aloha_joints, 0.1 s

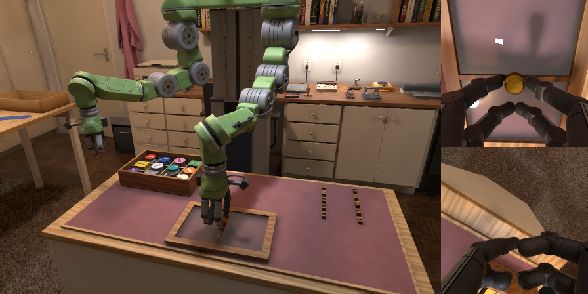R joints 29 -21 91 36 130 135 -114, 444 -399 922, 0 0 -100, -83 -56 0, 0, tips 0 0 147, 18 11 108, -18 11 108, -18 -11 108. L joints -9 27 35 36 138 121 -32, 625 113 861, 0 0 -100, 100 2 0, 26, tips 18 20 147, 18 -22 146, -18 -6 147, -18 8 147. Torso joints 713. Base. Camera 1261 340 1374, -87 -29 -40, -30 95 -3
[-0.154, 0.476, 0.605, 0.630, 2.412, 2.120, -0.558, 0.21, 0.018, 0.020, 0.147, 0.018, -0.022, 0.146, -0.018, -0.006, 0.147, -0.018, 0.008, 0.147, 0.510, -0.361, 1.589, 0.626, 2.264, 2.358, -1.989, 0.00, 0.000, 0.000, 0.147, 0.018, 0.011, 0.108, -0.018, 0.011, 0.108, -0.018, -0.011, 0.108, 0.713, 0.000, 0.000, 0.000]

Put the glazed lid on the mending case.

[-0.154, 0.477, 0.604, 0.630, 2.412, 2.120, -0.558, 0.02, 0.018, 0.005, 0.141, 0.018, -0.003, 0.139, -0.018, 0.013, 0.136, -0.018, -0.010, 0.137, 0.508, -0.363, 1.589, 0.628, 2.264, 2.357, -1.987, 0.00, 0.000, 0.000, 0.147, 0.018, 0.011, 0.108, -0.018, 0.011, 0.108, -0.018, -0.011, 0.109, 0.713, 0.000, 0.000, 0.000]
